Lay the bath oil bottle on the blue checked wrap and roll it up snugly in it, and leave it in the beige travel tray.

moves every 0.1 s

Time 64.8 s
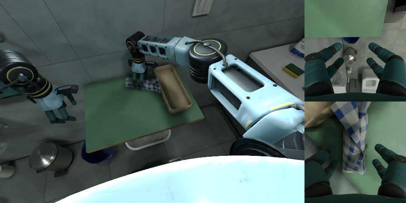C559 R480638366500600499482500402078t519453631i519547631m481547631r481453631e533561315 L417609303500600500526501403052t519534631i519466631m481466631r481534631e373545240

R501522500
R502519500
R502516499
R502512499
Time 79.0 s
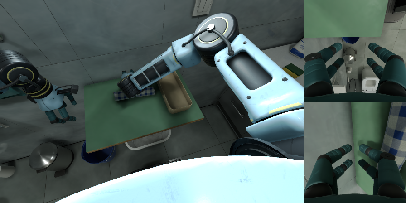C559 R466632360483567572516574435014t519485631i519515631m481515631r481485631e535548317 L417610303500600500526500403052t519534631i519466631m481466631r481534631e373545240

R502500497497501500500t500484500i500515500m500516500r500484500
R502499494493501499500t500474500i500525500m500526500r500474500
R503499491487501497500t500479500i500522500
R504499488483500496500e503489500
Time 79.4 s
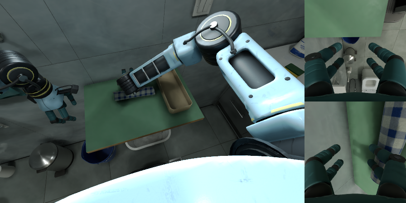C559 R466632358485574566516567428060t519461631i519537631m481538631r481463631e536547317 L417610303500600500526500403052t519534631i519466631m481466631r481534631e373545240

R504500486479500496500e503490500
R504500485478500496500e505495501
R504499484478501495500e504500501
R504499485478501495500e503504501
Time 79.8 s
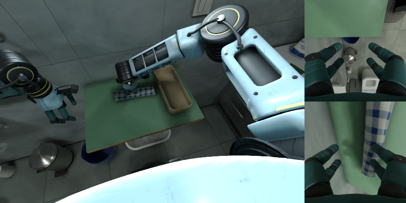C559 R467633353490589545519546413066t519459631i519541631m481541631r481459631e538544317 L417610303500600500526501403052t519534631i519466631m481466631r481534631e373545240

R504501485478501496500e501508501
R504503486479500496500e501509500
R503510490484500497500
R502519496489500498500
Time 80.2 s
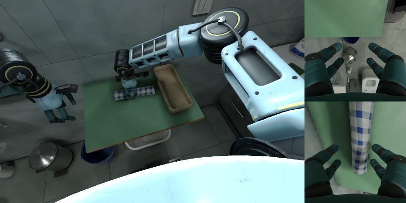C559 R468634349495597524521524405066t519459631i519541631m481541631r481459631e538545317 L417608303500600500526500403052t519534631i519466631m481466631r481534631e373545240

R501526501
R500529504
R500524504
R501517502
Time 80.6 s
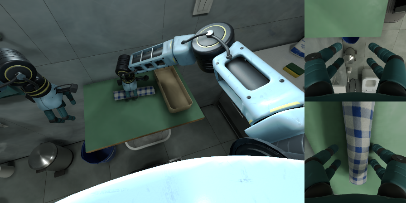C559 R468643350496598520520521404066t519459631i519541631m481541631r481459631e535552316 L417608303500600500526501403052t519534631i519466631m481466631r481534631e373545240

R501509501
hold
R501500500500500500500
hold
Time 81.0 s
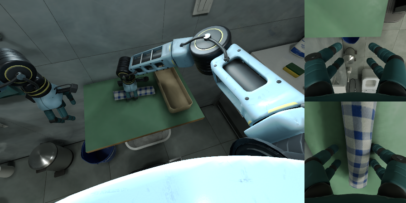C559 R468645350496598520520521404066t519459631i519541631m481541631r481459631e534554316 L417608303500600500526501403052t519534631i519466631m481466631r481534631e373545240

hold
hold
Rt500511500i500489500m500489500r500511500
Rt500512500i500488500m500488500r500512500
Rt500512500i500488500m500488500r500512500
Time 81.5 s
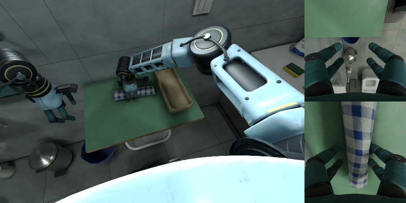C559 R468645350496598520520521404051t519467631i519534631m481534631r481466631e534554316 L417608303500600500526500403052t519534631i519466631m481466631r481534631e373545240

Rt500512500i500488500m500488500r500512500
Rt500512500i500488500m500488500r500512500
Rt500506500i500489500m500489500r500511500
Rt500506498i500491498m500491498r500508498
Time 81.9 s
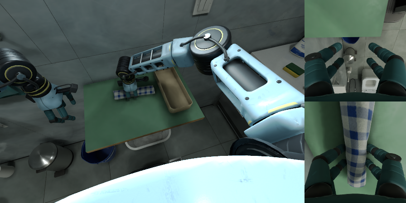C559 R468644350496598520520521404038t519475632i519528633m481528632r481474632e534554316 L417608303500600501526501403052t519534631i519466631m481466631r481534631e373545240

Rt500517494i500475491m500475492r500523492
Rt500526489i500462482m500463483r500536483
Rt500529488i500458480m500459480r500539481
R502498499r500539481
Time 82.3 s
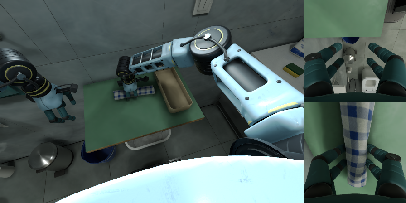C559 R468644350495598520520521404036t519475631i519528632m481528632r481475631e534554316 L417608303500600500526500403052t519534631i519466631m481466631r481534631e373545240

R502494499500501500500
R502485498500505500500
R501474498499511501500
R502465498498516501500
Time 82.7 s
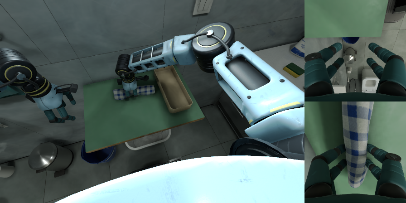C559 R468641350496598520515520403036t519476631i519528632m481528632r481475631e535552316 L417608303500600500526500403052t519534631i519466631m481466631r481534631e373545240

R505462498497520502500
R511466499497522502500
R520476502497524502500
R528486505496524501500
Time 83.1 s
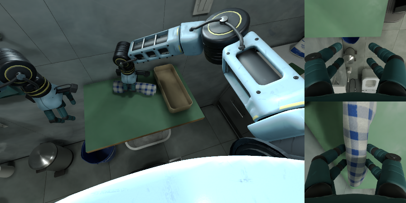C559 R471629350498598518490517402036t519476631i519528632m481528632r481475631e539545317 L417608303500600500526500403052t519534631i519466631m481466631r481534631e373545240

R534492507496524501500
R535494508497523502500
R535495507497523502500
R535495507497523502500
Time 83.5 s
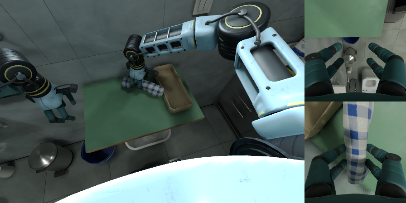C559 R482627352501599514462513408036t518476631i519528632m481527632r481475631e548543318 L417608303500600500526500403052t519534631i519466631m481466631r481534631e373545240

R535495507496524501500
R536495508496524501500i500458479
R536497508496524501500
R537499508497523502500
